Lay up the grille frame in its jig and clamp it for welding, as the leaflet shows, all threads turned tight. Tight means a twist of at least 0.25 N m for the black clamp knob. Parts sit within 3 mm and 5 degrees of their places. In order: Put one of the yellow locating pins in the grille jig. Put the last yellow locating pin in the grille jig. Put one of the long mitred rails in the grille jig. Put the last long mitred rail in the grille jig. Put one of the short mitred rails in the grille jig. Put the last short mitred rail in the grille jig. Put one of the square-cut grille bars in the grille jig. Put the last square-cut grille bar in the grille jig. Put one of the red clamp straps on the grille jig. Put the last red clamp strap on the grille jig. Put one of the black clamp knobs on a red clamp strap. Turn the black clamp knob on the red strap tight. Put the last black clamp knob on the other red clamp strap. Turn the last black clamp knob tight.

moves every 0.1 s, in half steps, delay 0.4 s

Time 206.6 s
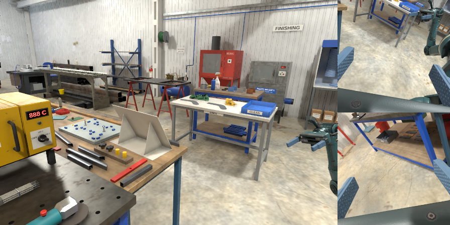C516 R650604461413527460467529590110e718659466 L588590324521519596597487482110e615641251

hold
R500496500 L500496500
R500488500e500488500 L500488500e500488500
R500476500e500476498 L500476500e502476500
R500464500e500464498 L500464500e502464500
R500456500e500456502 L500456500e498456500
R500446500e499448508 L500446500e494450501
R500450500e499452506 L500450500e496452500
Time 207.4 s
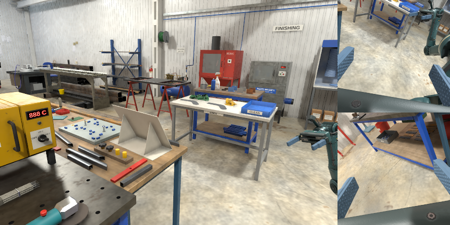C516 R649602461413527460467529590110e718658466 L588588324521519596597487482110e614640251

R500458500e500458500 L500458500e500458500
R500460500e500460498 L500462500e502460500
R500458500e500458498 L500460500e502460500
R500456500e500456500 L500454500e500456500
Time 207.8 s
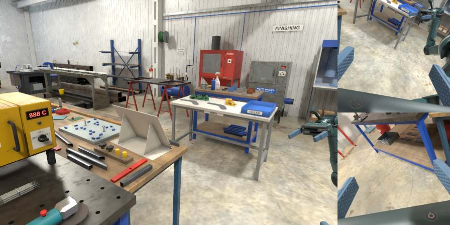C516 R649592461412527460467528590110e718649467 L588577324521519596597487482110e614630252

R500456500e500456500 L500454500e498456500
R500458500e500458500 L500458500e500458500
R500458500e500460500 L500460500e500460500
R500460500e500460498 L500460500e502460500
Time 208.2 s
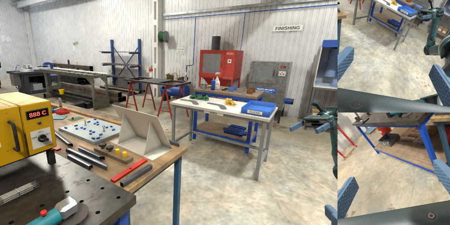C516 R649583461413527460467529590110e718639467 L588568324521519596597487482110e614621252

R500458500e500458500 L500458500e500458500
R500460500e500460500 L500460500e500458500
R500460500e500460500 L500460500e500460500
R500462500e500462498 L500462500e502462498
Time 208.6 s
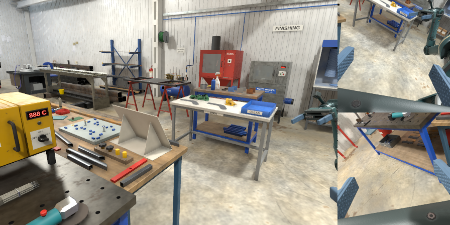C516 R649573461413527460467529590110e718630467 L588559324521519596597487482110e614611252

R500468500e501468494 L500468500e504466498
R500480500e499480490 L500480500e506476499
hold
hold
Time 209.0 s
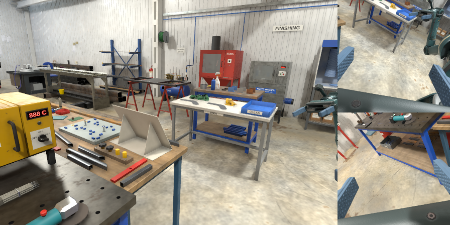C516 R649565461413527460467529590110e718621467 L588550324521519596597487482110e614602252

hold
hold
hold
R476498495504506498492 L482504478496486502493
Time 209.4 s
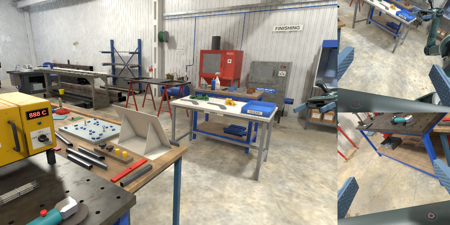C516 R650561461412527460467528590110e718616466 L588547324521519596597487482110e615597251

R447498490510512497476 L461512453489470505480
R418496481517518494500 L444520438481452506500
R400496479521524492472 L435524435475440503481
R390496478521528492500 L435524447474436501500
R390494480521528490475 L442526463474438499484
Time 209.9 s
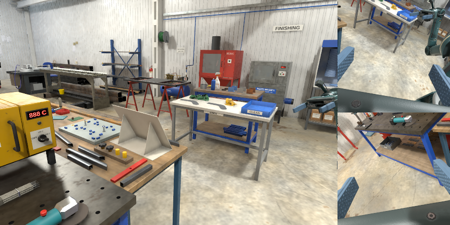C516 R648561461412528462469528591107e718616466 L586547322517520596598487486106e616597250

R407496482517524492500 L456522483478446498500e530470469
R429498486513518493500 L470518497484456496500
R441496489511516495500 L477516506487460494500
R447496492509516495494 L478520514483458492489e497460490
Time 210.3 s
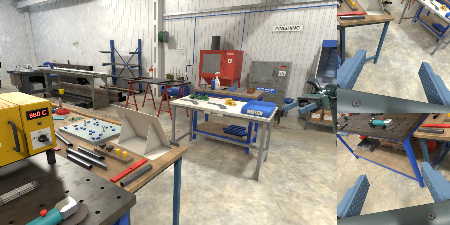C516 R624561456409538484488514598067e719594479 L572552308472538588594492533073e628589235

R454498493507514495500 L479524524481452490500e455480523
R463500492507510495500 L480524532483450488493e428494548
R478500496 L486518537487456491500
L493512531491468493500
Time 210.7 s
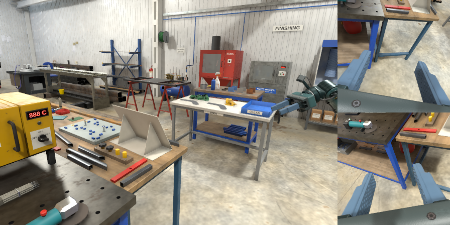C516 R610560454410544499501505600055e721569483 L566556307449548571579495561065e631584232

hold
L500500504500496498500
hold
hold
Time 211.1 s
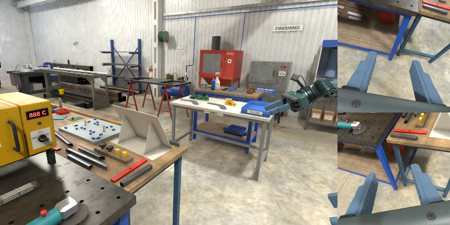C516 R602560452412547508509500600049e719544479 L562561314433560544554499584049e619580240

hold
hold
B500498501
B500497501
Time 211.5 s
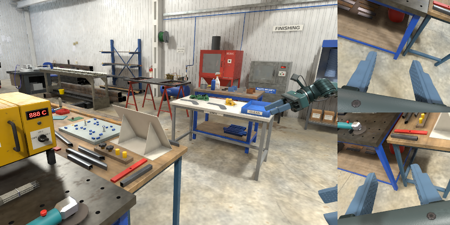C516 R602560452412547508509500600049e719544479 L562561316431562538548500588049e615580243

B501496502
B501495502
B501493503
B501492503
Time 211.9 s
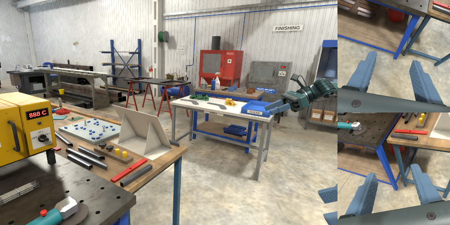C516 R602560452412547508508500600049e719544480 L562561316431562538548500588049e615580244

B501492503
B502491504
B502490505
B502488505
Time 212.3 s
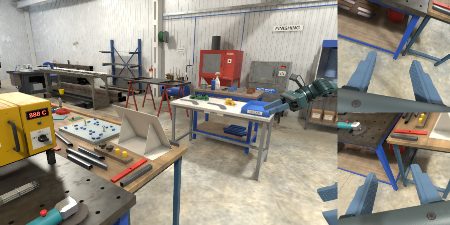C516 R602560454412547507508500600049e718544482 L562561317431562538548500588049e616580245

B502487505
B502486506
B502485506
B502484506
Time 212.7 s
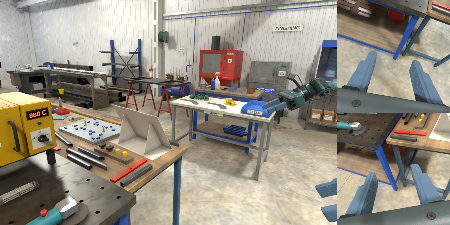C516 R601560457412547506507500600049e717544486 L563561320430562537547500589049e618580248

B503483507
B503482508
B503481508
B503481508
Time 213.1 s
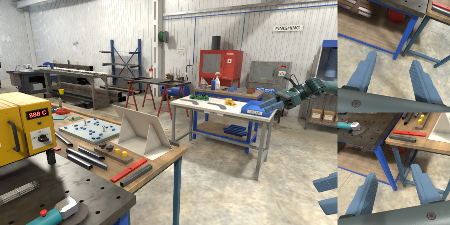C516 R600560461412547504505500600049e716544493 L564561323430562536545500589049e621580253

B503480509
B503478509
B504477510
B504476510
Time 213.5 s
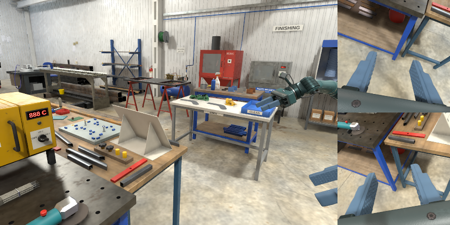C516 R599560467412547502503500600049e713544501 L566561328429562534543500590049e624580259

B504476510
B504475510
B504474511
B504472512
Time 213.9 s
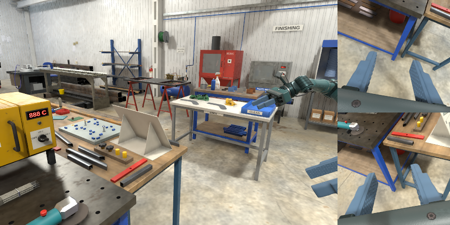C516 R597560473412547500500500600049e710544511 L568561334428562532541500591049e628580266

B505472512
B505471512
B505471512
B505470513
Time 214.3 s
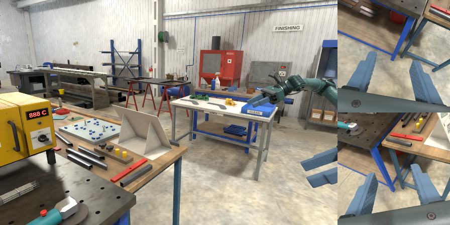C516 R595560481412547497497500600049e707544522 L570561341427562530538500593049e632580275

B505469513
B505468513
B505467514
B505467514
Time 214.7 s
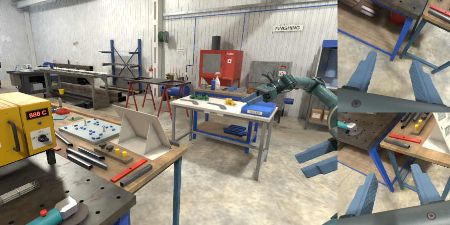C516 R591560490412547494493500600049e702544535 L572561349426562527534500594049e636580285

B505466514
B506465514
B506465515
B506465515
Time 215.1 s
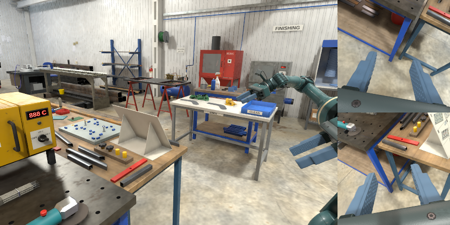C516 R587560499412547490489500599049e696544549 L574561357425562524530500595049e641580297

B506464516
B506463516
B506462516
B506462515
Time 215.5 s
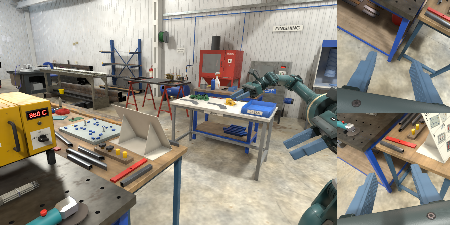C516 R583560510413547487485500599049e689544563 L576561367424562521526500597049e645580310

B506462516
B506462516
B507461517
B507460517
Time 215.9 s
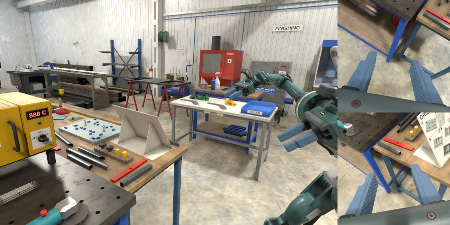C516 R577560521414547482479500598049e679544583 L577561379423562517521500598049e650580327

B507460517
B506460516
B506460517
B507460517
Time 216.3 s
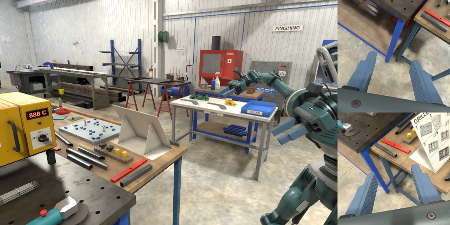C516 R571560531414547478475500597049e672544595 L578561388422562513517500599049e652580338

B507459517
B507459517
B507459518
B507459518
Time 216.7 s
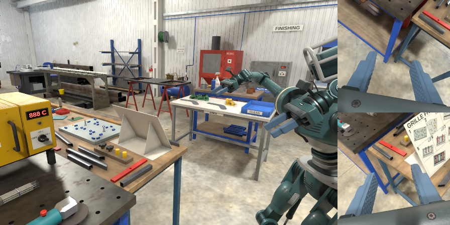C516 R564560541416547474470500595049e662544611 L578561400422562509512500599049e655580353

B507458517
B507458517
B507458517
B507458518
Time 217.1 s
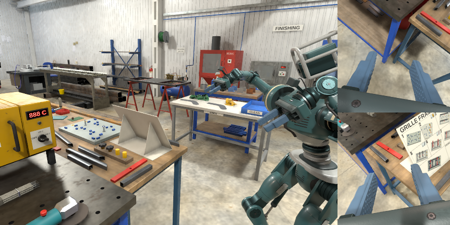C516 R555560553417547469465500594049e647544630 L578561413421562505506500600049e657580372

B507458518
B506459518
B506459517
B507459517
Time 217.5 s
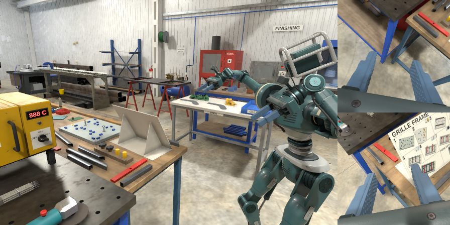C516 R548560563419547465460500592049e638544642 L577561423421562501501500600049e658580385

B507458517
B507458518
B507459518
B507460517
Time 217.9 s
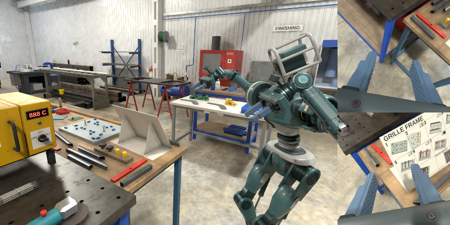C516 R539560573421547461455500590049e624544656 L575561435421562497496500600049e659580401

B507460517
B507459517
B506460517
B506460516
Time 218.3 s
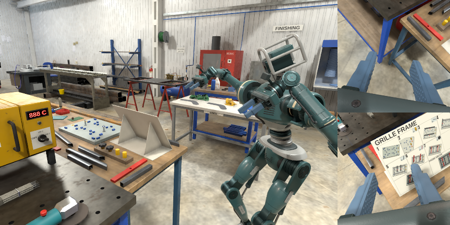C516 R530560582423547457451500587049e610544670 L573561446422562493490500600049e658580417

B506461516
B507461516
B507461517
B506462516
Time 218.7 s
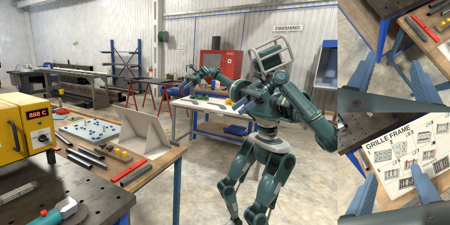C516 R520560591425547453446500584049e596544683 L570561458422562489485500599049e657580432

B506463516
B506463516
B506463516
B506464515
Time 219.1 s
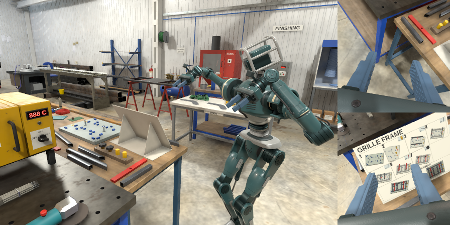C516 R510560599428547449442500582049e581544695 L567561468423562485480500598049e655580447

B506464514
B506465514
B505466515
B505466515
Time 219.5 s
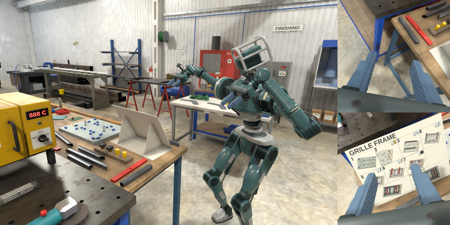C516 R501560606430547446438500579049e567544705 L564561478424562481476500597049e652580462

B505467514
B506468513
B505468513
B505469513
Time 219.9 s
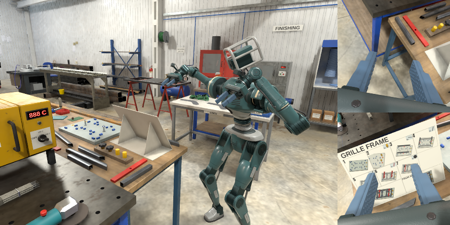C516 R491560612433547443435500576049e553544714 L560561487425562478471500596049e649580475

B505470513
B505471512
B505471512
B504472512
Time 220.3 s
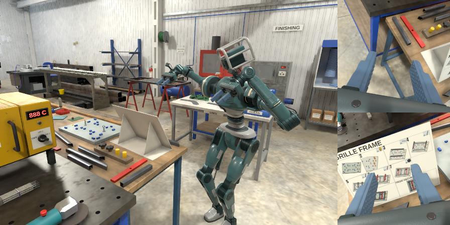C516 R482560617435547440432500573049e540544722 L556561496425562475467500595049e646580487

B504473512
B504474511
B504475510
B504476510
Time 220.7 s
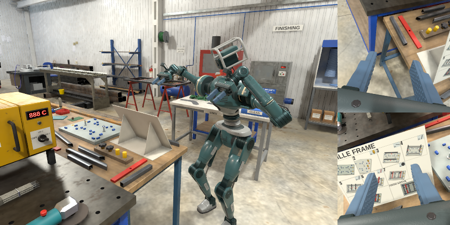C516 R473560623438547437429500570049e525544730 L552561504427562471463500593049e641580500

B504476510
B504477510
B503478509
B503480508
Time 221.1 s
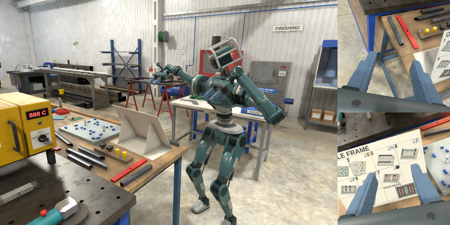C516 R466560626440547435427500568049e517544734 L549561510427562469461500592049e639580507

B503481508
B503481508
B503482508
B503483507
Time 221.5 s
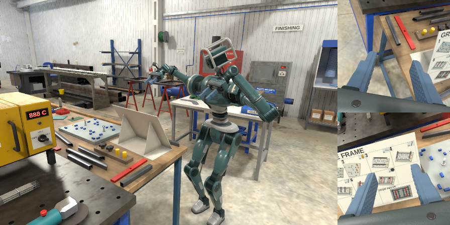C516 R460560629442547434425500566049e507544739 L545561515428562467458500591049e635580516

B502485506
B502486506
B502487506
B502487505
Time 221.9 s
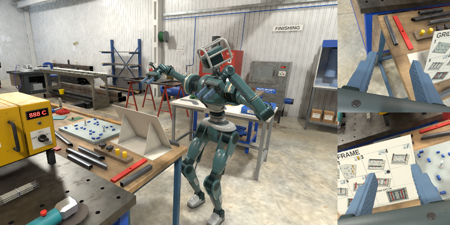C516 R454560632443547432423500564049e498544742 L542561520429562465456500590049e633580522

B502488505
B502489505
B501491504
B501492503
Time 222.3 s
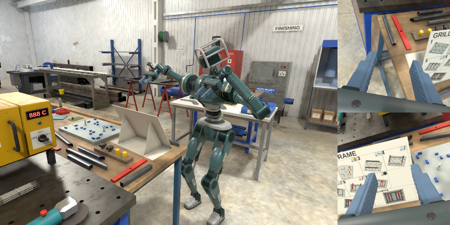C516 R450560633445547431422500563049e492544745 L540561523430562464454500589049e630580527

B501493503
B501494503
B501495502
B501496501
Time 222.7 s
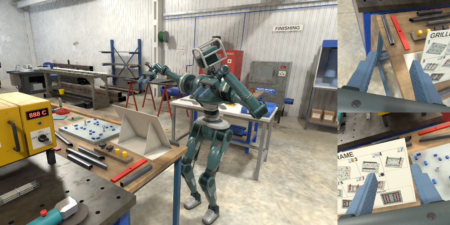C516 R446560634446547430421500562049e487544747 L538561526430562463453500588049e629580531

hold
B500499501
hold
hold
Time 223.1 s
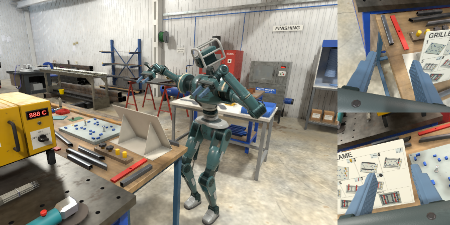C516 R445560635446547430421500561049e484544748 L538561527431562463452500588049e627580533

hold
B500500501
B501498504
B502494510
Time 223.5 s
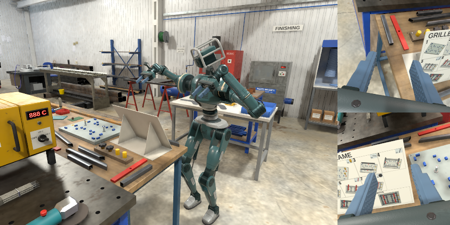C516 R444560635446547430421500561049e484544748 L537561527431562462452500588049e627580534

B503490518
B505486525
B506483530
B507479536
B509476542
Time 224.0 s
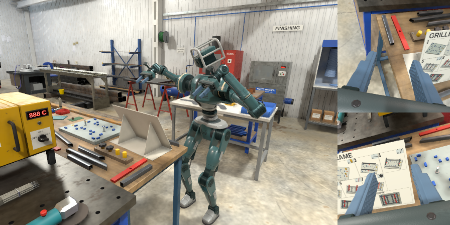C516 R444560634447547429420500560049e482544747 L538561527431562462451500587049e628580535

B510474547
B511472552
B512469556
B513467560
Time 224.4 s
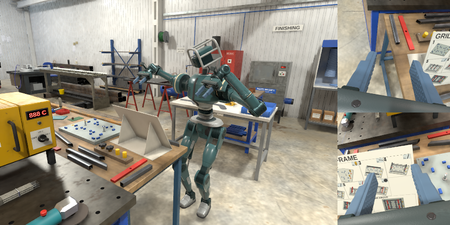C516 R440560625454547425415500552049e468544742 L544561528435562456443500582049e632580543

B513465563
B514464565
B515463567
B515463569
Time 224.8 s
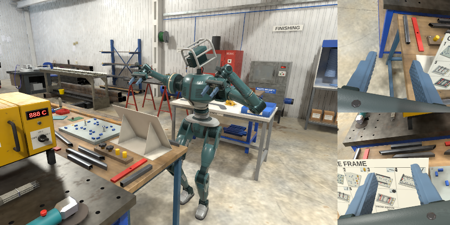C516 R435560610466547419408500538049e445544729 L553561529443562446431500573049e638580558

B515462569
B515462569
B515463568
B514464566
